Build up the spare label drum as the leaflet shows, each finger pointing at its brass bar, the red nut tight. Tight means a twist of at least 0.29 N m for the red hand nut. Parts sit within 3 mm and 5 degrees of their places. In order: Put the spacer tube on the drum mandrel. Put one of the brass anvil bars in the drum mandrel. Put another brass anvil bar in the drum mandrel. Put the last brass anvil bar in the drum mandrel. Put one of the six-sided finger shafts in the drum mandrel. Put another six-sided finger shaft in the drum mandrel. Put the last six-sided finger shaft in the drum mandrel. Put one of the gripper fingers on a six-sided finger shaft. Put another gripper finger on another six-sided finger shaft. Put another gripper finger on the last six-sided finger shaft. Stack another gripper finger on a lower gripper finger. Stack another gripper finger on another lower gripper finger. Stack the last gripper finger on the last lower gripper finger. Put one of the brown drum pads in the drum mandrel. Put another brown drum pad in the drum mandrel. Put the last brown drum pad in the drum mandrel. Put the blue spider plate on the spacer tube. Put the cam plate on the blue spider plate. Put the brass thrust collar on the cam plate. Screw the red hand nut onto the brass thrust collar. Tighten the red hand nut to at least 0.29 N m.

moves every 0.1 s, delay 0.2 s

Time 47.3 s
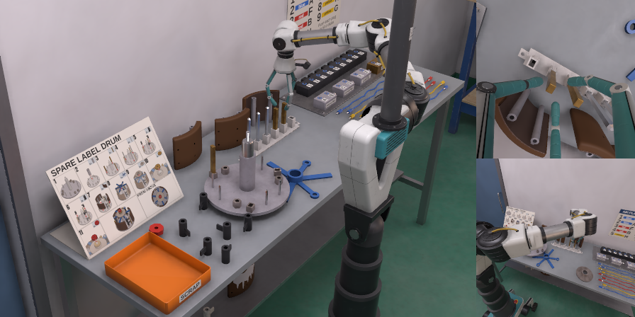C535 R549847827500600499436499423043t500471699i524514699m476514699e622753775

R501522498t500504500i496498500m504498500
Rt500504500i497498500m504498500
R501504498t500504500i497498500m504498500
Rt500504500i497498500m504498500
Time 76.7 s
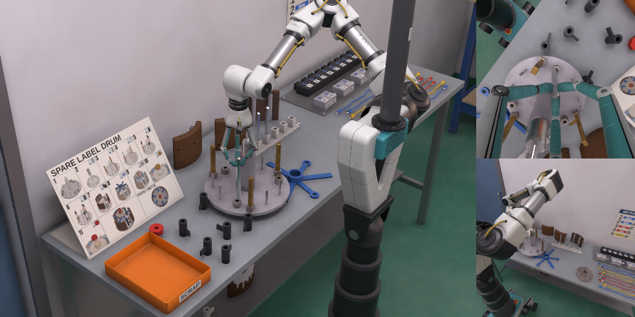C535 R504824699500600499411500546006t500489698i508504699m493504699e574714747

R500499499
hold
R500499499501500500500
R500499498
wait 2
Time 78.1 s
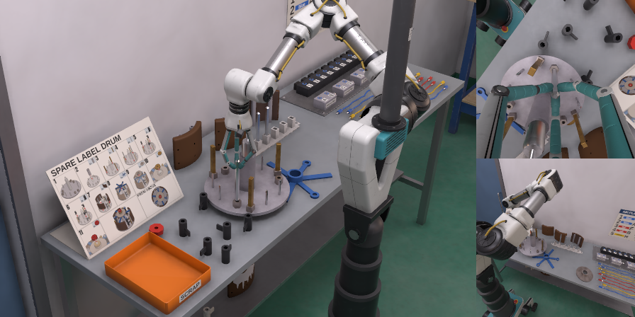C535 R504827699498600501411497546006t500489698i508504699m493504699e573714746

R501506498i474485486
R500506499
R500506499
R500506499
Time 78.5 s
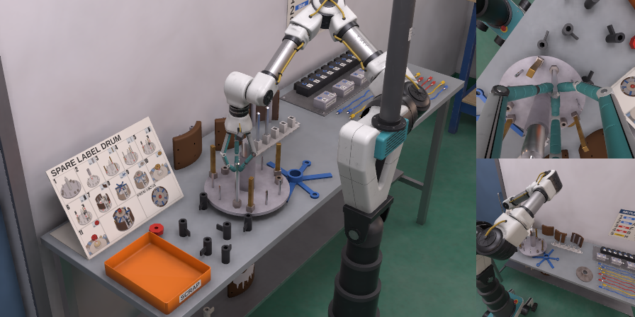C535 R504830699498600501411497546006t500489698i508504699m492504699e572715746

R500506498
R501505498
R500503498
hold
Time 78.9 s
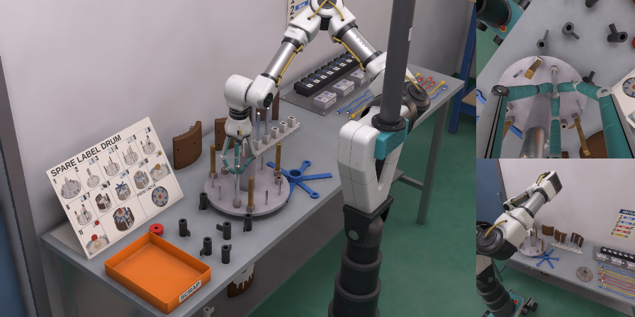C535 R504832699498600501411497546006t500489698i508504699m492504699e571716746

hold
Rt500513496i482489492m519489491
Rt500504499i495497498m506497498
R501499498t500499500i501500500m499500500
R501497498t500499500i501501500m499501500
R500492498t500498500i501501500m499501500
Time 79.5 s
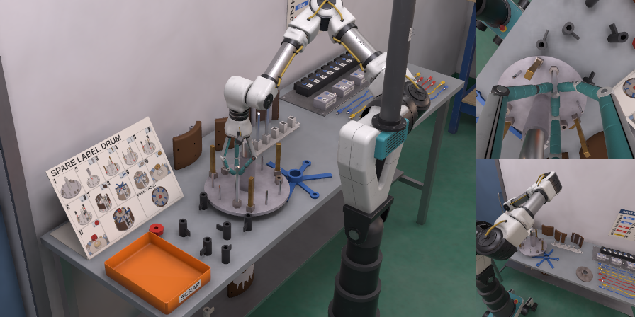C535 R504832699498600501411497546007t500489698i509505699m492505699e571717746

R500484499t500498500i501501500m498501500
R500475499t500494500i506503500m493504500
R499468501t500490500i510505500m490506500
R494469512500499500500t500492501i509505500e513490503
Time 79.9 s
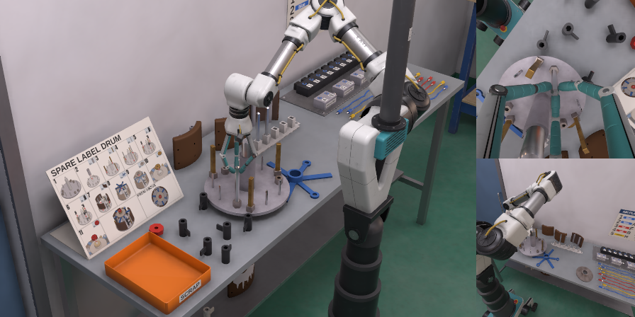C535 R504828699498600501411497546015t500485699i512507699m488507699e572715746

R488474525500498500500
R482482543500497500500m498501500
R478487557500495499500
R479492567500495499500e511517518
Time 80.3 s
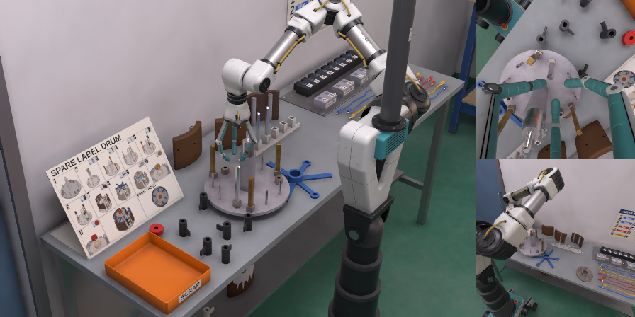C535 R500819706497600501410497544034t500477700i520512699m480512699e577713748

R483495572500494499500e511517517
R489498575501494500500e513517517
R496500576501493500500e515518518
R503502576501493500500e517519519
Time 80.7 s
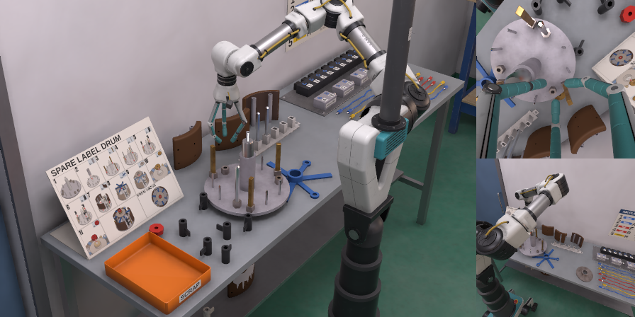C535 R494817731498600500407498538034t500477700i520512699m479512699e581719754

R510503575500493500500e520519519
R519505573500494500500e523518519
R526507571501494499500e526517518
R534508568501494499500e531515518
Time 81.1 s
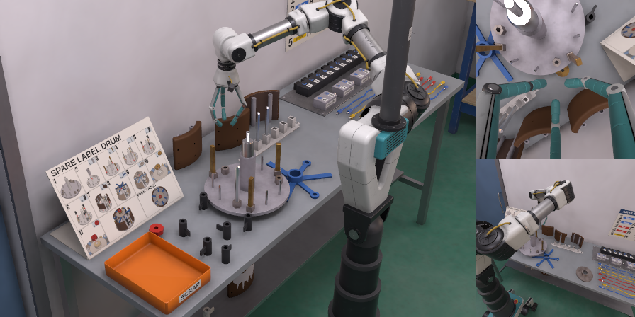C535 R496819758498600499405499530034t500477700i520512699m479512699e587725761

R539509564501493499500e533516518
R545510560500494500500e537514517
R547513555500494500500
R545514546500495500500
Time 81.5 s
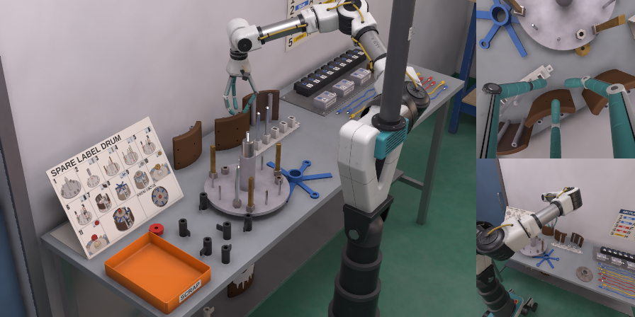C535 R507821779499600499403499523034t500477700i520512699m479512699e596729766

R539515536501496499500
R526516523
R514516511
R505511503
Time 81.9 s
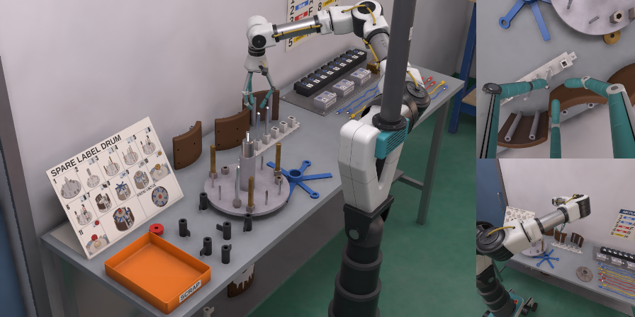C535 R522827795499600499402499518034t500477700i520512699m479512699e608734771

hold
R501500498
hold
hold
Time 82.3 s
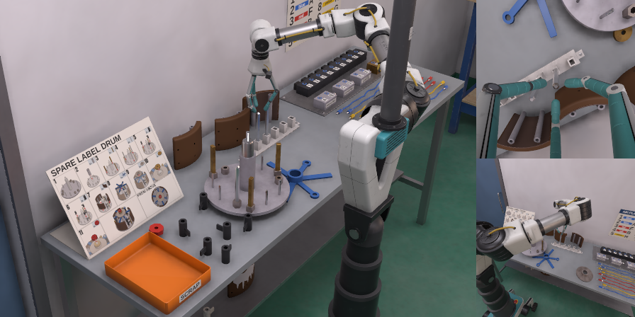C535 R524831797500600500402500518034t500477700i520512699m479512699e611736772

R499504499t500503500i498499500m502499500
R499510499501501500500t500505500i496498500m504498500e496503500
R499517499t500505500
R499520498t500505500i497498500m504498500
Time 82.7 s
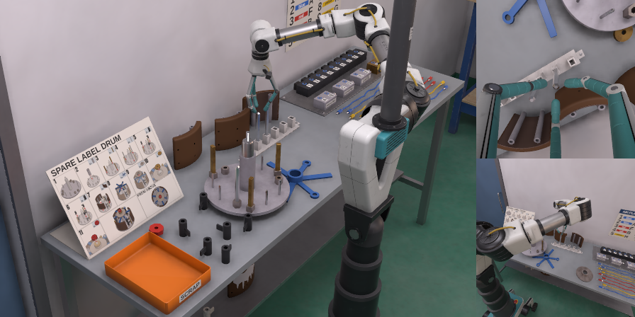C535 R524832797500600500402500518032t500478700i520511699m480512699e611737772

R500519498t500505500i497498500m504498500
R500516498t500505500i497498500m504497500
R500510498t500505500i497498500m504497500
Rt500505500i497498500m504497500
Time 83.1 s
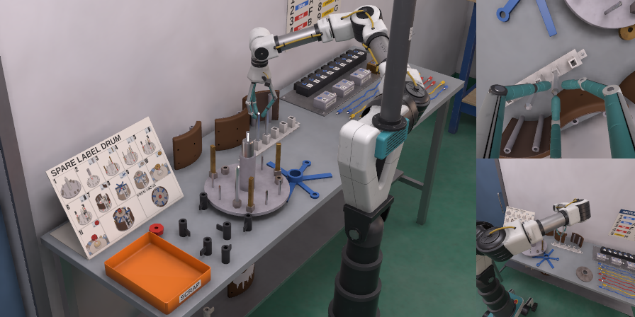C535 R524839797500600500402500518018t500486700i515508699m486508699e609739772

Rt500505500i497498500m504498500
Rt500505500i497498500m504498500
Rt500500499i497498501m501500500
Rt500502499i499500500m502499499
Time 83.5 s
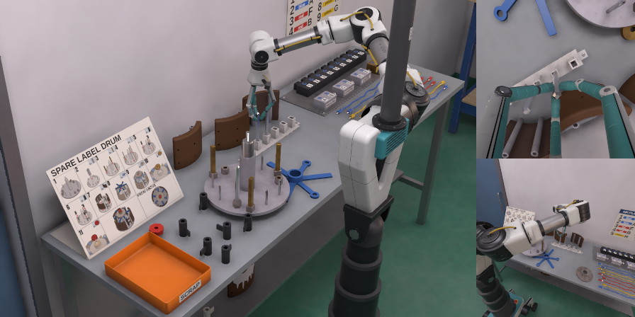C535 R524841797500600500402500518010t500491700i511506699m490506700e609740772

Rt500510496i490494495m512493495
Rt500518494i481489491m521487491
Rt500516494m520488491
R500497499
R500490499
R500481499
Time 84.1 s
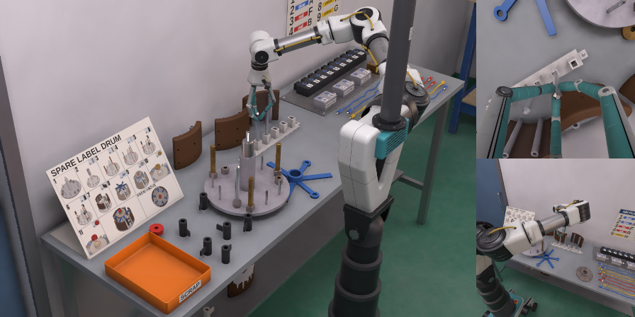C535 R524841797500600500402500518006t500493699i510506699m491506699e609740772

R500468498e504489498
R500459496e504485497
R495457491500501500500t500516493i479488490m521486489e501482495
R490460482500502500500t500518492i476486488m524484488e495484495
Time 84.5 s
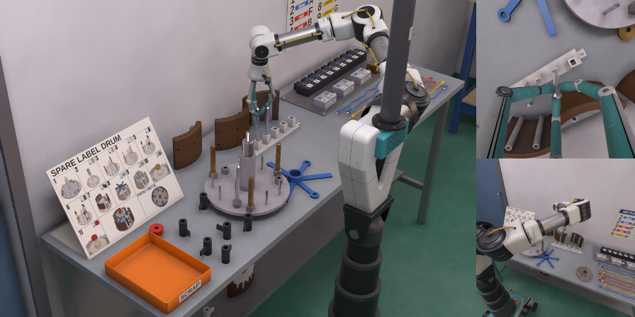C535 R524834797500600500402500518006t500493699i510506699m491506699e610738772

R481466467500503500500t500520492i474485487m527483487e489483493
R475470454500504500500t500520492e484482491
R474475442500506500500m526483486e481481490
R477479435500507500500e483483490
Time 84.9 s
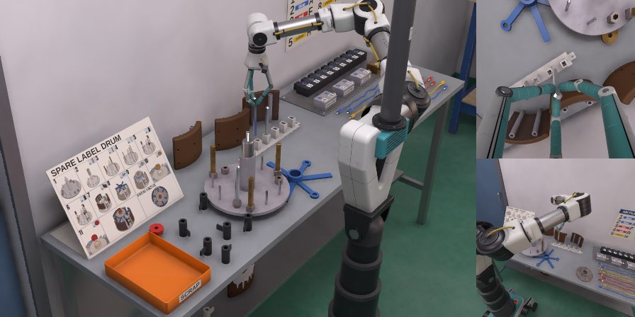C535 R520822791499600500402499521006t500494698i510506699m491506699e609732770

R485484430499508500500e489483491
R496488428499508500500
R510492430499509500500
R523496432500509500500e513487497
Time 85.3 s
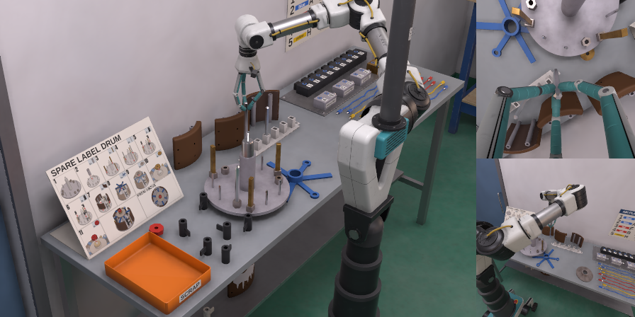C535 R512815768500600500404499529006t500494698i510506699m491506699e603725766

R536500438500508500500e521487498
R545503444499508500500e528490500
R550508451499507500500e533495503
R551512459499506500500e533501505
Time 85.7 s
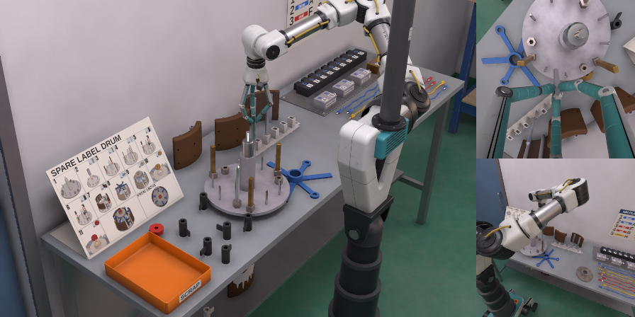C535 R523815744499600501408499540006t500494698i510506699m491506699e609718764

R543516469499505499500e528505506
R533519479e518508505
R518518488
R508515494
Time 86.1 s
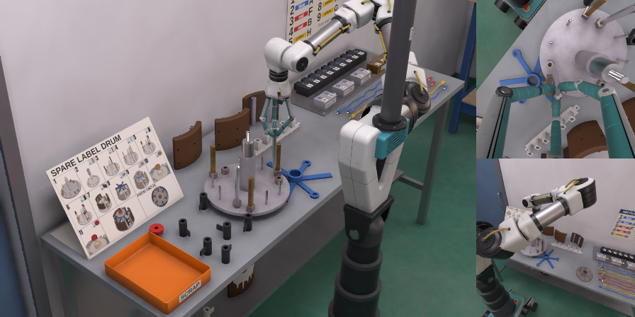C535 R537819733499600501411499545006t500494698i510506699m491506699e617717765

R502509497
hold
R500500498
Rt500519492i473485486m526482486
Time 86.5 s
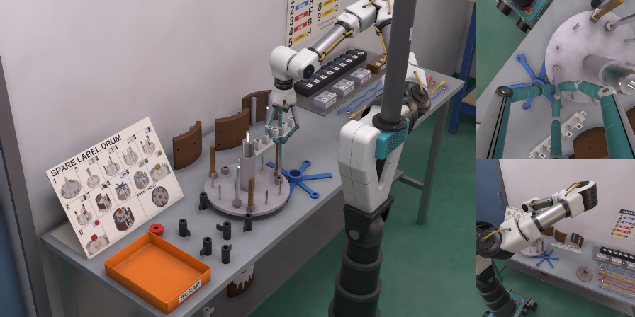C535 R540824731500600500411500546006t500494698i510506699m491506699e618720766

hold
hold
R501501498501501501500
R502503498502501502500
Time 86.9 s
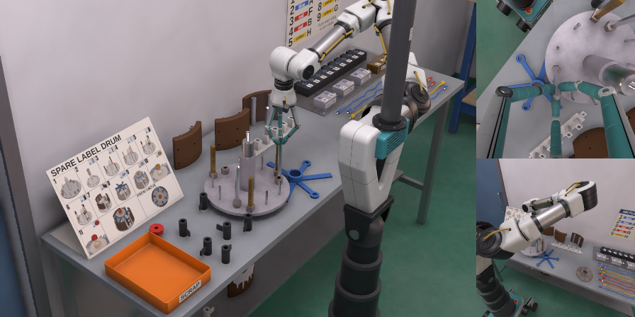C535 R540824731500600500411500546006t500493698i509506698m491505699e618720766

R503505498502502503500
R502506499502501503500
R501506499
R500506498
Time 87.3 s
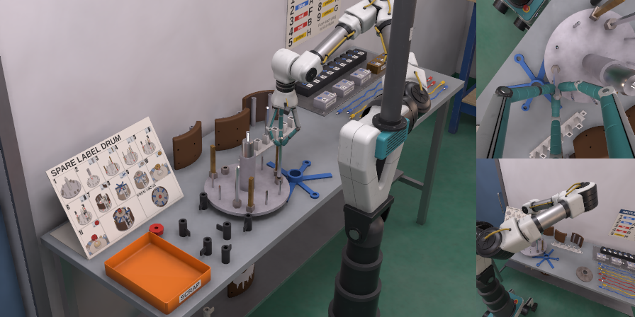C535 R541826731498600502412497547006t500493698i509506698m491505699e619720767

R500505498
R500505498
R500506499
R500506499
